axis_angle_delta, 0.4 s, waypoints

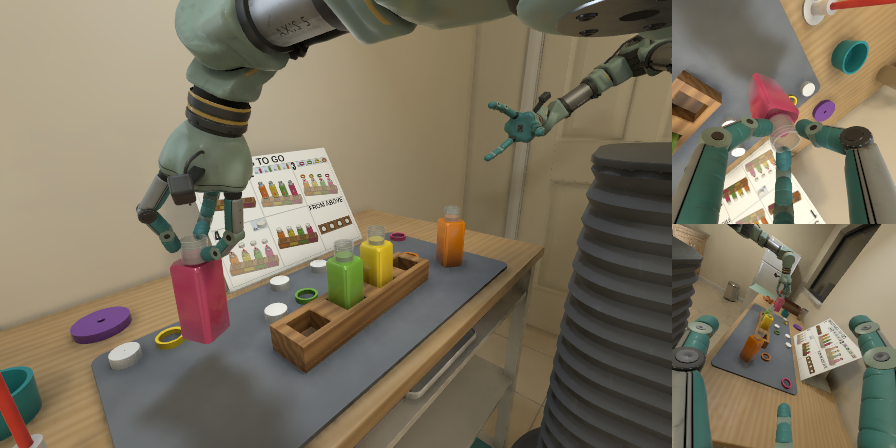R 424 -221 289, 15 99 -8, 99 -15 2, 142, tips 0 -82 147, 71 41 147, -71 41 147. L 550 595 211, 41 14 -90, 16 96 22, 29, tips 0 23 145, 19 -11 145, -19 -12 145. Base. Camera 168 748 346, 65 -70 -31, -74 -67 -5

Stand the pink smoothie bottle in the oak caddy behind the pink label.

right position: 0.0 0.0 0.0; rotation: 0.15 -0.98 -0.15 0.1
left position: -5.6 -10.8 1.0; rotation: -0.03 0.05 -1.00 21.8; gripper: 1.5; thumb: 0.0 -1.3 -0.6; index: -1.7 1.0 -1.0; middle: 1.8 1.0 -0.9
base: 0.0 0.0 0.0
